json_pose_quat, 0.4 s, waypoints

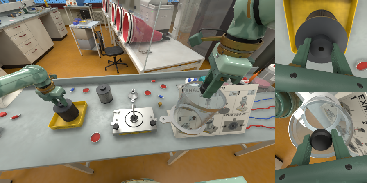R 334 -245 393, 0 0 -100, 91 -42 0, 37. L 527 397 144, 0 0 -100, -16 -99 0, 38. Base. Camera 127 -8 619, 69 -7 -72, -9 -100 0
{"right": {"position": [0.334, -0.245, 0.393], "rotation": [0.000, -0.842, -0.540, -0.001], "gripper": 0.037}, "left": {"position": [0.527, 0.397, 0.144], "rotation": [0.002, -0.997, 0.082, 0.002], "gripper": 0.038}, "base": [0.000, 0.000, 0.000]}

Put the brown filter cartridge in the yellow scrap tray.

{"right": {"position": [0.333, -0.245, 0.394], "gripper": 0.020}, "left": {"position": [0.526, 0.396, 0.129], "rotation": [0.002, -0.997, 0.083, 0.001], "gripper": 0.060}}
